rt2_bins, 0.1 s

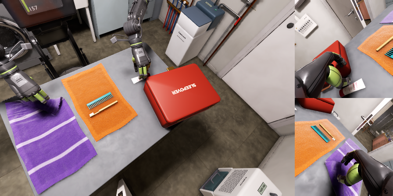R 422 -216 99, -1 1 -100, 98 18 0, 40, tips 15 19 124, 24 75 125, 7 74 125, -10 40 66, -21 39 60. L 562 225 104, 20 -4 -98, -97 17 -20, 41, tips 15 -18 124, 24 -75 125, 7 -75 125, -10 -41 66, -22 -39 60. Base. Camera 890 -112 737, -26 39 -88, 62 77 16

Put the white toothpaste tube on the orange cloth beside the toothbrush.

0 128 128 128 128 128 128 148 128 128 128 128 128 128 128 128 128 128 128 128 128 128 128 126 141 122 127 124 125 145 128 128 128 128 128 128 128 128 128 128 128 128 128 128 128 128 128 128
